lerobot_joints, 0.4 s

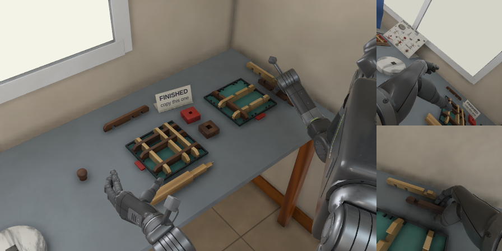R joints 3 15 49 87 -22 -64 85, 278 -693 24, 42 -23 -88, -49 -87 0, 25, tips 15 27 124, 24 67 125, 6 67 125, -10 40 66, -21 39 60. L joints 6 25 -10 117 -132 33 -121, 491 120 278, 35 -91 -22, -93 -33 -13, 96, tips 15 12 123, 21 -106 124, 4 -106 125, -13 -107 122, -28 -104 102. Torso joints 367. Base. Camera 151 652 1057, 26 -67 -69, -93 -38 2
{"right_j1.pos": 3.0, "right_j2.pos": 14.6, "right_j3.pos": 48.9, "right_j4.pos": 86.9, "right_j5.pos": -21.6, "right_j6.pos": -64.1, "right_j7.pos": 84.6, "right_grip.pos": 26, "right_thumb_x.pos": 14.9, "right_thumb_y.pos": 26.9, "right_thumb_z.pos": 124.3, "right_index_x.pos": 23.8, "right_index_y.pos": 67.2, "right_index_z.pos": 125.0, "right_middle_x.pos": 6.3, "right_middle_y.pos": 66.8, "right_middle_z.pos": 125.1, "right_ring_x.pos": -10.0, "right_ring_y.pos": 39.9, "right_ring_z.pos": 66.3, "right_little_x.pos": -21.4, "right_little_y.pos": 39.3, "right_little_z.pos": 59.8, "left_j1.pos": 6.4, "left_j2.pos": 25.4, "left_j3.pos": -9.6, "left_j4.pos": 117.3, "left_j5.pos": -131.9, "left_j6.pos": 33.5, "left_j7.pos": -120.6, "left_grip.pos": 100, "left_thumb_x.pos": 15.0, "left_thumb_y.pos": 12.0, "left_thumb_z.pos": 123.1, "left_index_x.pos": 21.1, "left_index_y.pos": -105.6, "left_index_z.pos": 124.2, "left_middle_x.pos": 4.0, "left_middle_y.pos": -106.2, "left_middle_z.pos": 125.3, "left_ring_x.pos": -12.6, "left_ring_y.pos": -106.9, "left_ring_z.pos": 121.5, "left_little_x.pos": -28.2, "left_little_y.pos": -104.4, "left_little_z.pos": 102.2, "t1.pos": 367.4, "forward.pos": 0.0, "left.pos": 0.0, "turn_left.pos": 0.0}

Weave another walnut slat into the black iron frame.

{"right_j1.pos": 3.0, "right_j2.pos": 14.7, "right_j3.pos": 48.9, "right_j4.pos": 86.9, "right_j5.pos": -21.6, "right_j6.pos": -64.2, "right_j7.pos": 84.6, "right_grip.pos": 11, "right_thumb_x.pos": 15.5, "right_thumb_y.pos": 36.8, "right_thumb_z.pos": 124.4, "right_index_x.pos": 21.8, "right_index_y.pos": 60.3, "right_index_z.pos": 124.0, "right_middle_x.pos": 3.8, "right_middle_y.pos": 59.0, "right_middle_z.pos": 123.1, "right_ring_x.pos": -10.1, "right_ring_y.pos": 40.4, "right_ring_z.pos": 66.1, "right_little_x.pos": -21.1, "right_little_y.pos": 38.9, "right_little_z.pos": 59.6, "left_j1.pos": 6.4, "left_j2.pos": 25.4, "left_j3.pos": -9.6, "left_j4.pos": 117.3, "left_j5.pos": -131.9, "left_j6.pos": 33.5, "left_j7.pos": -120.6, "left_grip.pos": 100, "left_thumb_x.pos": 15.0, "left_thumb_y.pos": 11.9, "left_thumb_z.pos": 123.1, "left_index_x.pos": 21.1, "left_index_y.pos": -105.6, "left_index_z.pos": 124.2, "left_middle_x.pos": 4.0, "left_middle_y.pos": -106.2, "left_middle_z.pos": 125.3, "left_ring_x.pos": -12.6, "left_ring_y.pos": -106.9, "left_ring_z.pos": 121.5, "left_little_x.pos": -28.2, "left_little_y.pos": -104.4, "left_little_z.pos": 102.2, "t1.pos": 367.4, "forward.pos": 0.2, "left.pos": 0.1, "turn_left.pos": 0.0}
